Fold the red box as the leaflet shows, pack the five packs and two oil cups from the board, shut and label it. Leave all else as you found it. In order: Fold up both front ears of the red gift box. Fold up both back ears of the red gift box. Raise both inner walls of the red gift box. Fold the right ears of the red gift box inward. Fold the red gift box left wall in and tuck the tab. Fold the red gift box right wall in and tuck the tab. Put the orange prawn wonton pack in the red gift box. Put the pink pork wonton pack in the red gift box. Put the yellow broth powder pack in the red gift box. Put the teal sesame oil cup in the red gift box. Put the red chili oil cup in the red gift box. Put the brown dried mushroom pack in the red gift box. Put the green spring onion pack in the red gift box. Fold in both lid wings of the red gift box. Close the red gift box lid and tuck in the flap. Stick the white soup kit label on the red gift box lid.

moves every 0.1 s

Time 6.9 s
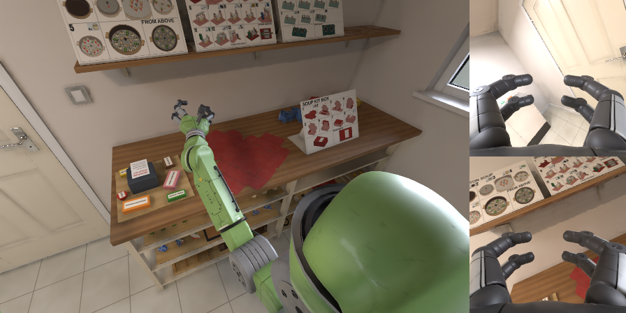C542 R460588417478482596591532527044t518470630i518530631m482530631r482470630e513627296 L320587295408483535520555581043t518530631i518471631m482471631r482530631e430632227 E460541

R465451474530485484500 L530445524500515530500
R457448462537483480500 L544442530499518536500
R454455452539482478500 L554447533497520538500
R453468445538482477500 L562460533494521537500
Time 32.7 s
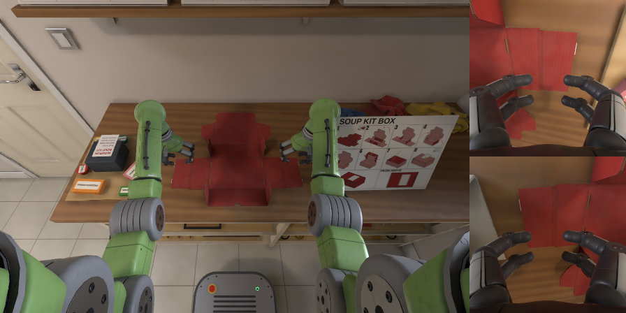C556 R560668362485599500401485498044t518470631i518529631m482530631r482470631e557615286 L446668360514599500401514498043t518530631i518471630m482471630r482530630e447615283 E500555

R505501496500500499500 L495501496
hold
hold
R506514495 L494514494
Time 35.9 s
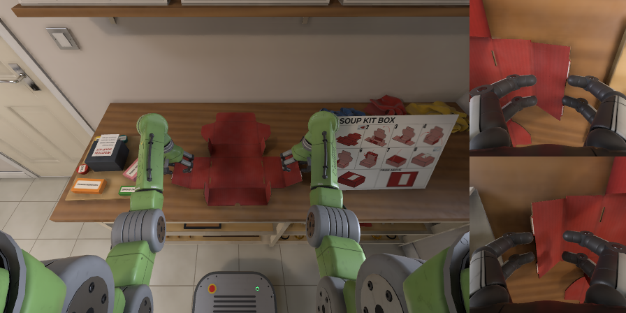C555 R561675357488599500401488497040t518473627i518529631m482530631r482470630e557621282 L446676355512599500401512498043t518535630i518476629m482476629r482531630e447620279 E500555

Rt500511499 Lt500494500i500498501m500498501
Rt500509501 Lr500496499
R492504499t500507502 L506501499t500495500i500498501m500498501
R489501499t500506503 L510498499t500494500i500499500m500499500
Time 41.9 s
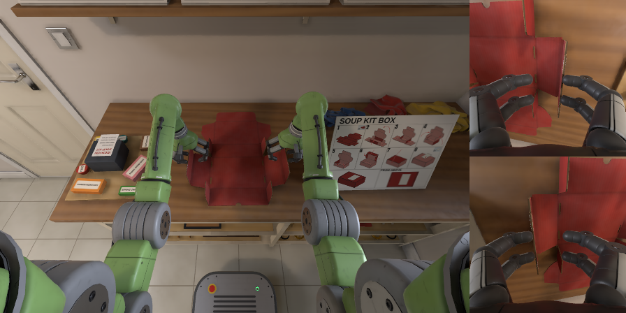C555 R545657358485599500401485498042t518471631i518530631m482530631r482471631e552611282 L463657357515599501401515498042t518529631i518471631m482471631r482529631e452611280 E500555

R491483503 L508483503r500501500
L505492501
hold
hold
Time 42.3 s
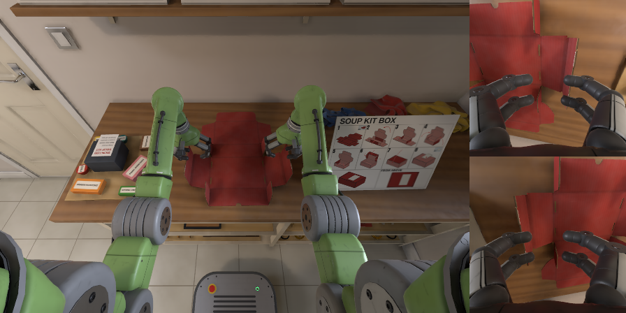C556 R543654359485599500401485498043t518470631i518530631m482530631r482471631e551608283 L464654357515599500401515498043t518530631i518471631m482471631r482529631e453608281 E500555

R500499498
hold
hold
Rt500497504i500504504m500504504r500496504
Rt500486512i500516512m500516512r500484512
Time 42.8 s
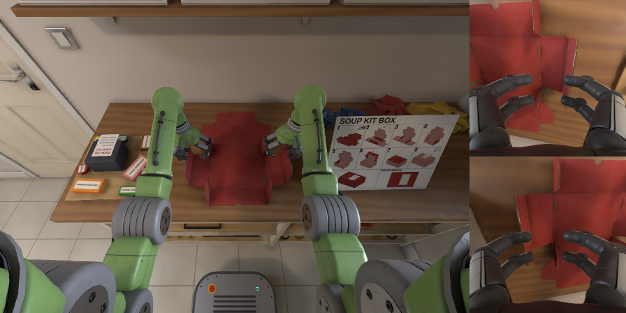C555 R543654359485599500401485498045t518469632i518531632m482531632r482470632e551608283 L464654357515599500401515498043t518530631i518471631m482471631r482529631e453608281 E500555

Rt500470516i500531516m500531516r500469516
Rt500467511i500533511m500532511r500467511
Rt500473503i500526503m500526503r500474503
Rt500485499r500486500
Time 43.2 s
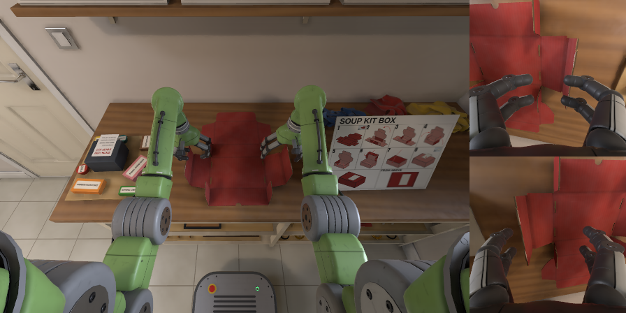C555 R543654359485599500401485498119t518433648i518568647m482568647r482432647e551608283 L464654357515599501401515498043t518530631i518471631m482471631r482529631e453608281 E500555

hold
Ri500502500m500502500
hold
Lt500503504i500496504m500496504r500504504
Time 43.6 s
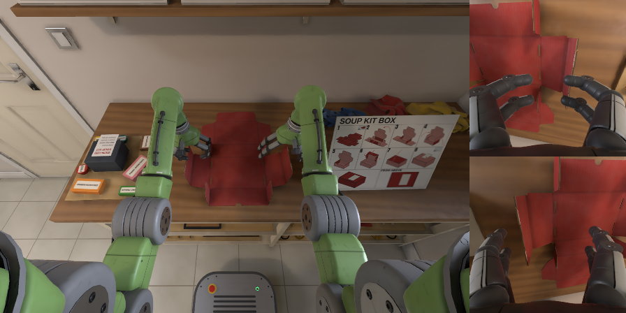C556 R543654359485599500401485498126t518426647i518574647m482574646r482426647e551608283 L464654357515599500401515498043t518530631i518471631m482471631r482529631e453608281 E500555

Lt500513511i500484512m500484512r500516512
Lt500528516i500468516m500468516r500531516
Lt500536511i500467511m500467511r500533511
Lt500527504i500474503m500474503r500526503
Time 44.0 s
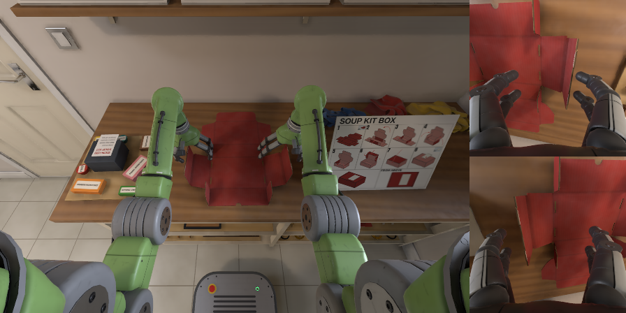C555 R543654359485599500401485498126t518426647i518574647m482574646r482426647e551608283 L464654357515599501401515498103t519559647i518439647m482439647r482560647e453608281 E500555

Lt500515499i500487499m500487499r500514499
hold
Li500498500m500498500
Rt500502500i500498500m500498500r500502500 Lt500498500i500502500m500502500r500498500
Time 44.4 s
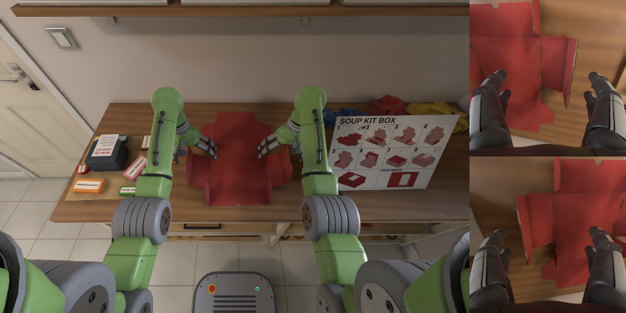C556 R543654359485599500401485498126t518426647i518574647m482574646r482426647e551608283 L464654357515599500401515498126t519574646i518426646m482426646r482574646e453608281 E500555

R499499503501500499500t500508500i500492500m500492500r500507500 L506500499500500501500t500489500i500509500m500509500r500492500
R497499509502500498500t500512500i500488500m500488500r500511500e498504509 L514500498501500502500t500487500i500512500m500512500r500487500e503499502
R494500518504500497500t500511500i500489500m500489500r500510500 L527501497502500503500t500490500i500512500m500512500r500488500
R491501526505500496500t500508500i500489500m500489500r500510500 L539503497502499504500t500493500i500512500m500512500r500488500
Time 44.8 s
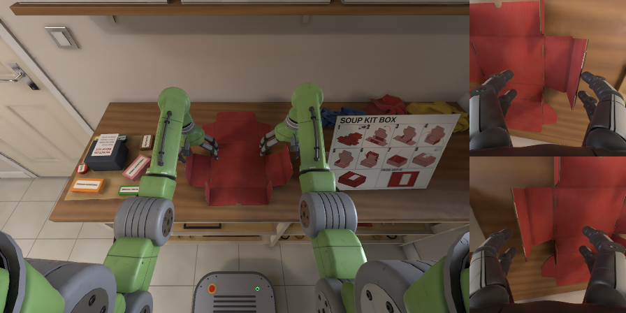C555 R542653362487599501401487498111t518436647i518564647m482564647r482436647e551609286 L468654357513599501401513498108t519562647i518437647m482437647r482563647e456607280 E500555

R489500533507501495500t500506500i500489500m500489500r500510500 L549503497502499505500i500512500m500512500r500488500
R489500536508501495500t500505500i500489500m500489500r500510500 L552504496503500506500t500495500i500510500m500510500r500490500
R489500535508501495500t500505500i500489500m500489500r500510500 L551504496503500505500t500494500i500505500m500505500r500495500
R489500533508500495500t500507500i500489500m500489500r500510500 L548505496503500504500t500493500i500503500m500503500r500497500
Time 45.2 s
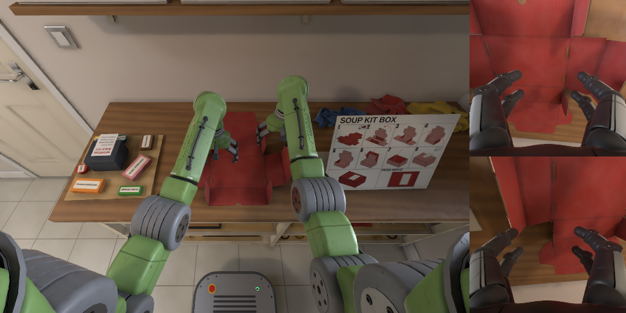C556 R537654377494599511400494498087t518445647i518549647m482549647r482449647e547608295 L490656356505600505400505498086t519553647i518451647m482451647r482549647e464607280 E500555

R490501528507500496500t500508500i500489500m500488500r500510500 L537508496502500503500t500497501i500510500m500510500r500489500
R492502522505501497500t500508500i500489500m500488500r500511500 L525511497502500502500t500502500i500501500m500501500r500499500
R494503515503501498500t500508500i500488500m500488500r500511500 L513514499501500501500t500498500
R496504511t500509500i500488500m500488500r500512500 L504517499t500497499
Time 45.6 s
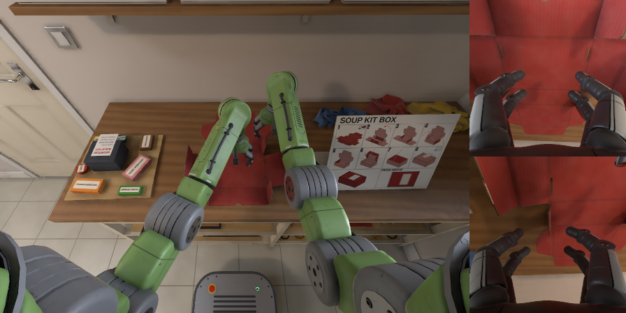C556 R534655387498599517400499499063t518456647i518535647m482535647r482462647e544606301 L501660356501600507400501498081t519551647i518454647m482454647r482546647e470609281 E500555

R497505509t500509500i500487500m500488500r500512500 L500518498
R497505508t500512500i500494500m500494500r500513500 L499519498
R497505508t500512500i500494500m500494500r500507500 L500519499
R497505508t500513500r500506500 L500518499
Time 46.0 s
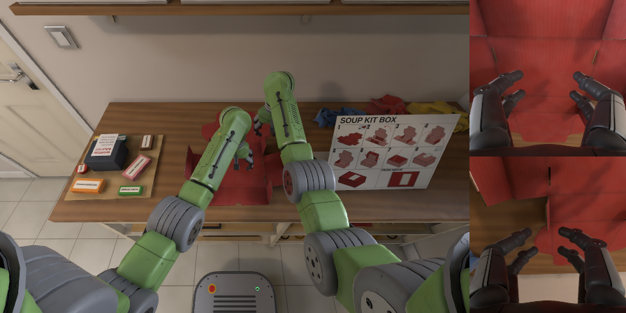C556 R533657391499599517400499498041t518468647i518525647m482525647r482475647e543605304 L502667355501600507400501498079t519548646i518453647m482453647r482547647e470612281 E500555

R497505508t500506498i500488497m500489497r500511497 L500517499
R498504507t500502500i500498500m500499500r500502500 L500517499
R498503505t500502500i500501500r500499500 L499513499
R498502503 L499509499
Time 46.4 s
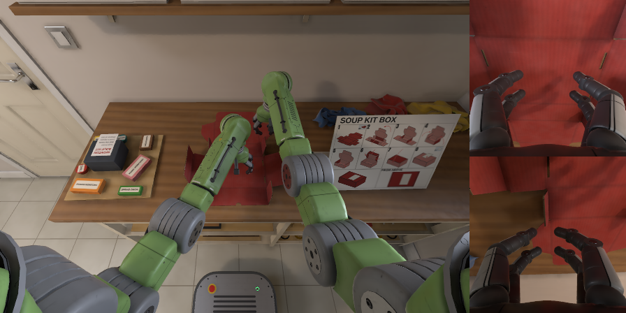C556 R532659395499598517400499498027t518476647i518519646m482520646r482481647e543603307 L502675356501600507400501498079t519548646i518453647m482453647r482548647e470614280 E500555

L499505498
Rt500501500
R500499499
hold
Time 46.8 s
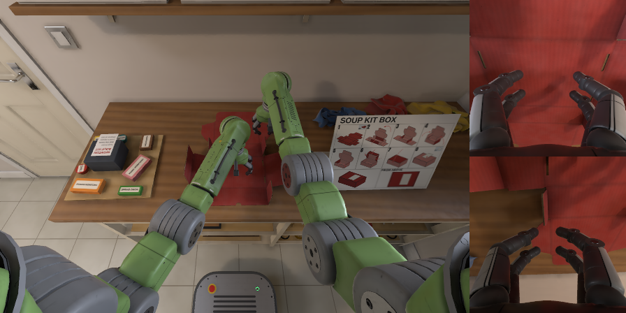C556 R532660395499598517400499498026t518478646i518521647m482521647r482479647e543603308 L502677355501600507400501498079t519548646i518453647m482453647r482548647e469615280 E500555

R500500499e500493502 Le501494502
R500506500500499500500e500495502 L501506500e501493502
R501514501e500496503 L503514501501499500500e502501504
R501522500 L503520500500499500500
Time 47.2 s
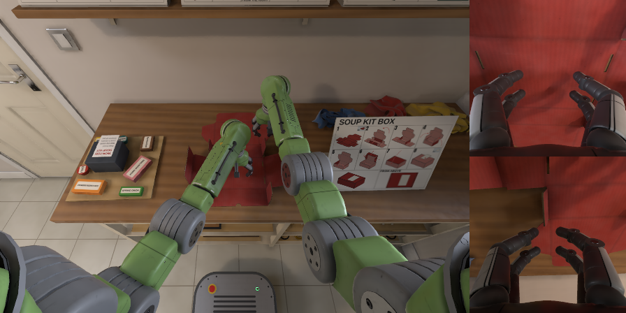C555 R532665396498599517400499498026t518479646i518521647m482521647r482479647e543603308 L502681356501600507400501498079t519548646i518453647m482453647r482548647e470616281 E500555

R501523501 L502517500
R500520500 L501512499
R500516500 L499514498
R500508501 Lt499497501i500498501
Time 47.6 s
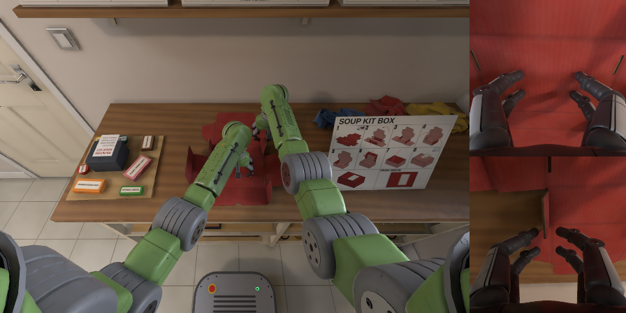C555 R532672397498598517400499498026t518479646i518521647m482521647r482479647e543605310 L503683358501600507400501497080t519550646i518454646m482453647r482548647e471616284 E500555

R500504501 L498514498i500497501
Lt499496501
Rt500501500i500498500m500498500r500502500 Li500497502
Rt500505500i500495500m500495500r500505500 Lt499496501
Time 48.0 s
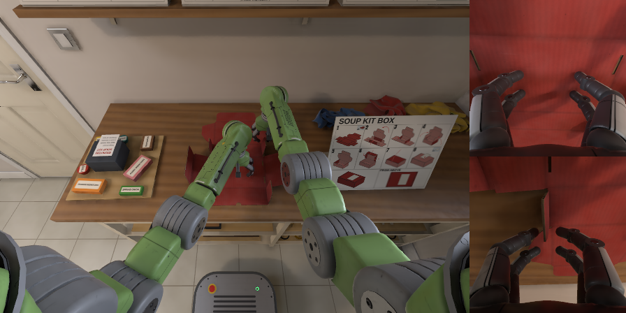C555 R532673397498598518400499498026t518479646i518521647m482521647r482479647e543605311 L503683358501600506400501497080t519550646i518454646m482453647r482548647e471616284 E500555

Rm500495500r500505500 Lt499495502i500496502
Rt500505500i500495500m500494500r500505500
Rt500505500i500495500m500494500r500505500
Rt500505500i500495500m500494500r500505500 Lt499495501
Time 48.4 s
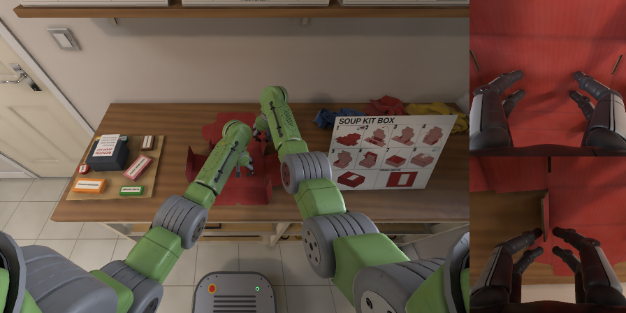C555 R532673398498598518400499498013t518485646i518515647m482514647r482485647e543605311 L503683358500600506400501497079t519549647i518453646m482453647r482548647e471616285 E500555

Rt500505500i500495500m500494500r500506500 Li500496502
Rt500505500i500495500m500494500r500506500
Rt500505500i500495500m500494500r500506500 Li500495501
Rt500505500i500495500m500495500r500506500 Lt498495500i500495501
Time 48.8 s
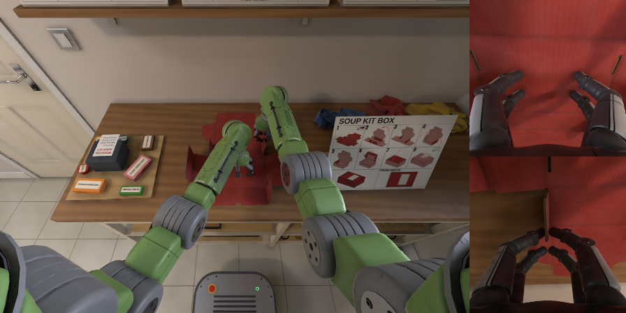C555 R533673398498598518400499498001t518492647i518509647m482507647r482492647e543605311 L503683358501600506400501497079t519548647i518453647m482453647r482548647e471616285 E500555

Rt500502499i500497498m500497498r500503498 Lt498494500
Rt500507496i500488494m500488494r500511494
Rt500513493i500480489m500480489r500519489
Rt500515492i500478488m500478487r500522488
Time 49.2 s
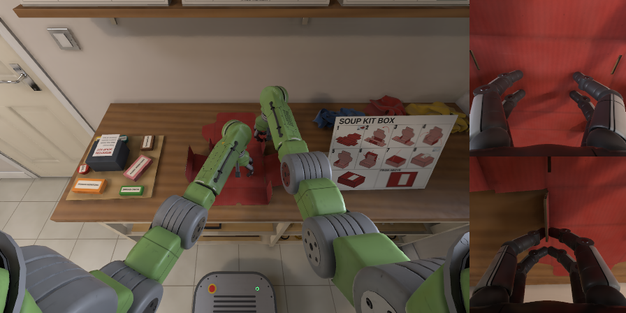C555 R533673397498598518400499498000t518494646i518507646m482505646r482494646e543605311 L503683358501600506400501497079t518547646i518453647m482453647r482548647e471616284 E500555

Rm500478487r500522488 Li500495501
hold
hold
R501500502 Lt500496501
R501500503
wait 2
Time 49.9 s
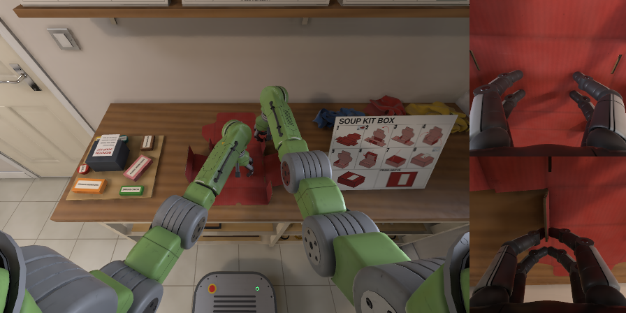C555 R533673398498598517400499498000t518494646i518507646m482505646r482494646e543605311 L503683358501600506400501498079t518547647i518453647m482453647r482548647e471616285 E500555

R501496499501500500500 L500515498501499500500
R501492494503500500500
R501488487504500500500 L500515497
R501486481505499500500e502522472
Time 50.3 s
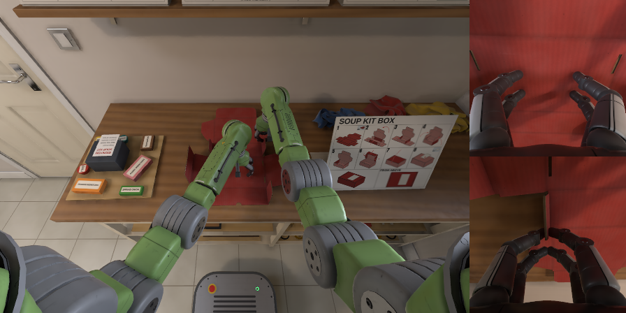C555 R533671395498598521400499498000t518493646i518507646m482505646r482494646e543609306 L503683358501600506400501498079t518547647i518453647m482453647r482548647e471616284 E500555

R501487477505500500500e502522468 Li500494501
R501489475506500500500e503521467
R501493473508500500500e503523461 Lt500496500
R501496472511500500500e504526455
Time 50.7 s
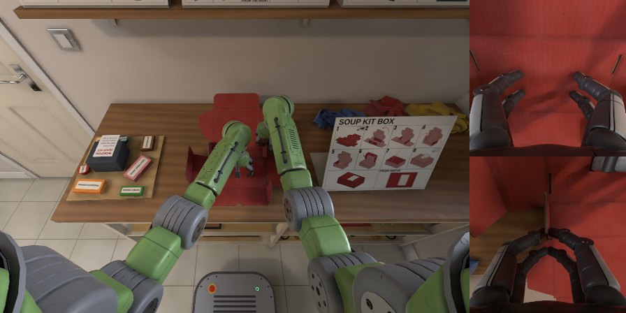C555 R533667385498595531400499497000t518493646i518507646m482505646r482494646e545619291 L503683358501600506400501498079t518547647i518453646m482453647r482548647e471616284 E500555

R501501471514500500500e505528448
R501504472516500501500e506529445
R502508472517500501500
R502511474516500500500
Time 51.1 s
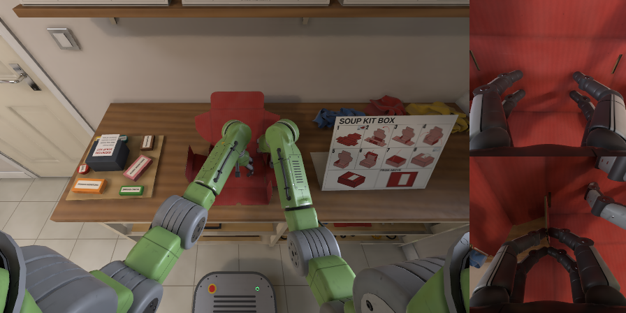C555 R533666376497587549400498497000t518493646i518507646m482505646r482494646e547630269 L503683358501600506400501498079t518547646i518452646m482453647r482548647e471616284 E500555

R501512478514500500500
R500510485509500500500 Lt500497501
R501504496501500500500
R501498508494500500500
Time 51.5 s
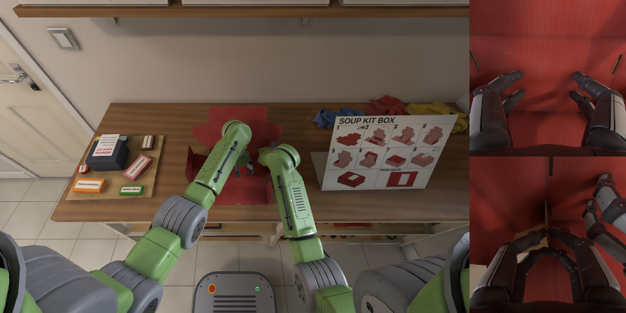C555 R534669370497578563400499497000t518493646i518507646m482505646r482494646e549634256 L503682358501600506400501498079t518547646i518453646m482453647r482548647e471616285 E500555

R500494518487500500500
R500492525482500499500
R500494529480500499500
R500496530480500500500
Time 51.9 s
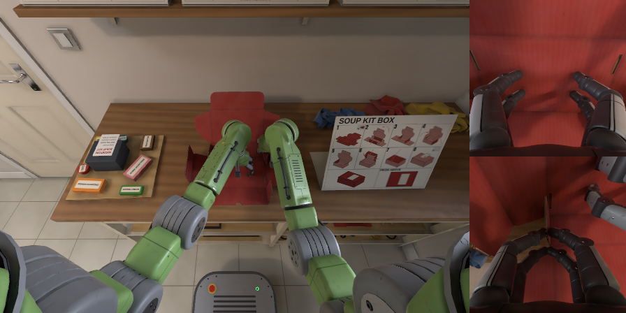C555 R533666378498589545400499497000t518494646i518507646m482504646r482494646e546627276 L503682358501600507400501498079t518547646i518453647m482453647r482548647e471616285 E500555

R500499525484500500500 Lt500497501i500493501
R500500519488500500500t500511495i500484493m500484492r500517492
R500500510t500504499i500494498m500494498r500506498
R500500504498500500500t500499500i500501500m500501500r500499500
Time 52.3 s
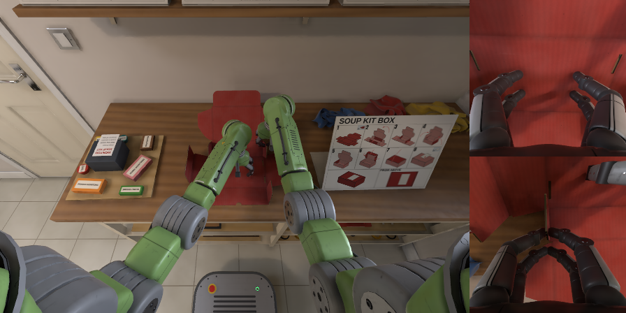C555 R533666385498596528400499497000t518493646i518507646m482505646r482494646e545617292 L503682358501600506400501498079t519547647i518453647m482453647r482548647e471616284 E500555

hold
Rt500499499i500501499m500501499r500499499
Rt500498499i500502499m500502499r500498499
Rt500494500i500506500m500507500r500494500
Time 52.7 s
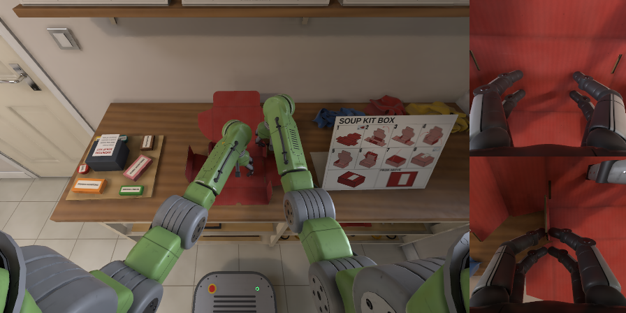C555 R533665385498596528400499497003t518491646i518509646m482507646r482492646e545617292 L503682358501600506400501498079t518547647i518453647m482453647r482548647e471616284 E500555

Rt500489501i500511501m500512501r500489501
Rt500492501i500509501
hold
Rt500499500m500503500r500497500
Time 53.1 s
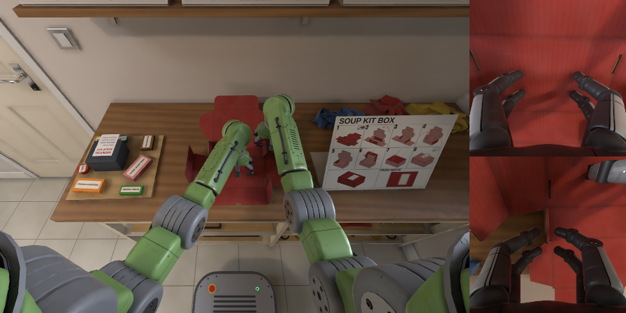C555 R533665385498596529400499497021t518481647i518519646m482518647r482482647e545617292 L503682358501600506400501498079t518547647i518453647m482453647r482548647e471616284 E500555

hold
R501499501 Li500492501
R501493499
R501486496
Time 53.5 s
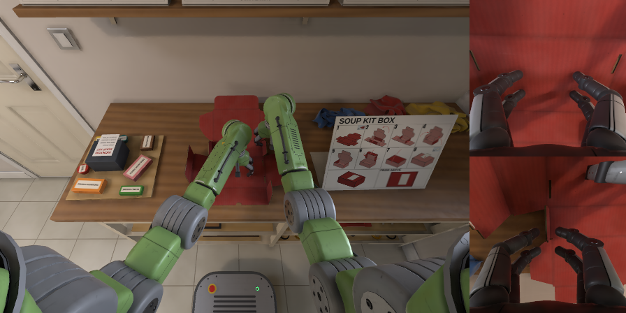C555 R533663384498596529400499497023t518481647i518520647m482520647r482480647e545617292 L503682358501600506400501498079t518547647i518453647m482453647r482548647e471616284 E500555

R501481486498500500500
R501480476496500500500
R501488462492500500500
R501496452490500500500
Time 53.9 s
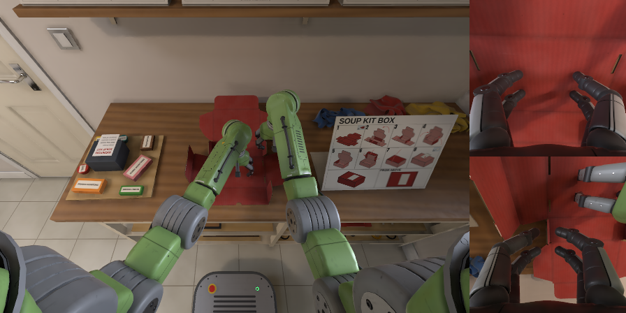C555 R534657372498597522400499497023t518481647i518520647m482520647r482480647e545616286 L503682358501600506400501498079t518547647i518452647m482453647r482548647e471616285 E500555

R502500446489499500500 Lt500498501
R502501446489499500500
R502501446488500500500
R502502448488500499500e503496470
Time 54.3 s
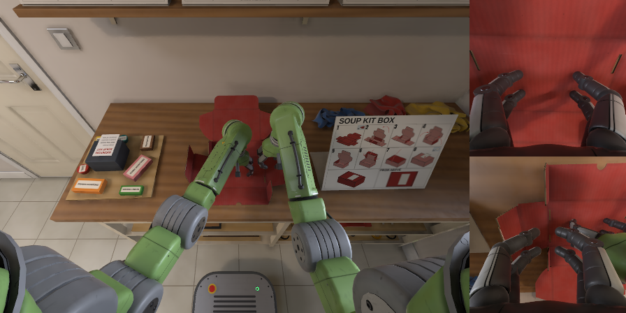C555 R534657350498600509400499497023t518481647i518520647m482520647r482480647e547616273 L503682358501600506400501498079t518547647i518453647m482453647r482548647e471616285 E500555

R502501457490500499500e503497477
R501502469492500500500
R500502484 Lt500498500i500492500
R500502495497500500500
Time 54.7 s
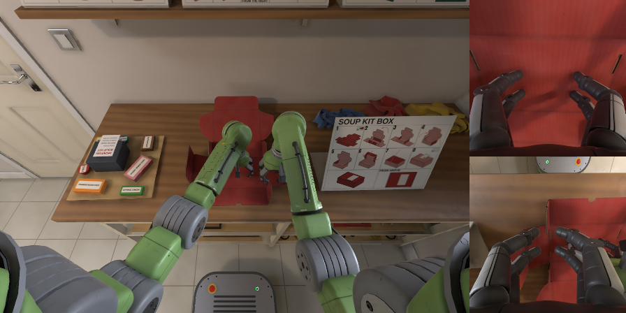C555 R535658338499600502400499497023t518481647i518520647m482520647r482480647e548616265 L503683358501600507400501498079t518547647i518453647m482453647r482548647e471616285 E500555

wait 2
Li500492501
hold
R500501501
R500502501
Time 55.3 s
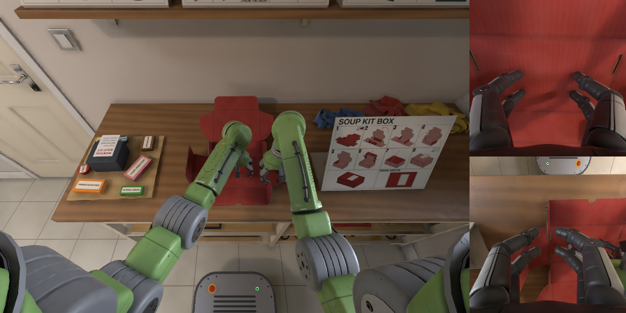C555 R535658338499600501400499497023t518481647i518520647m482520647r482480647e548616265 L503683358501600507400501498079t518547646i518453646m482453647r482548647e471616285 E500555

Li500491501
hold
hold
R499510500
